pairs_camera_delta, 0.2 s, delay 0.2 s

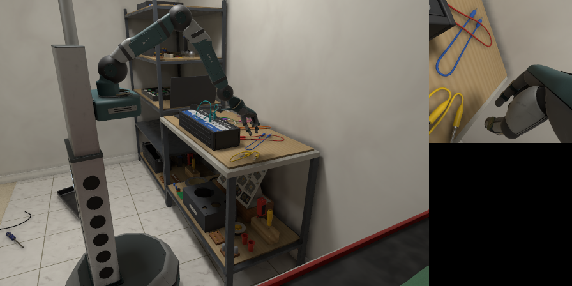R 186 -54 1350, 28 96 2, 78 -24 57, 12, tips 15 27 124, 15 66 125, 7 43 74. Base. Camera 1339, 0 -94 -35

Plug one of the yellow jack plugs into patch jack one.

position x=-29 y=+43 z=-26 rotation rx=+10.8 ry=+13.5 rz=+9.3 grip=-9 thumb thumb_x=+0 thumb_y=+5 thumb_z=+0 index index_x=+0 index_y=-5 index_z=+0 middle middle_x=+0 middle_y=+0 middle_z=+0 | base forward=+0 left=+0 turn_left=+0.0
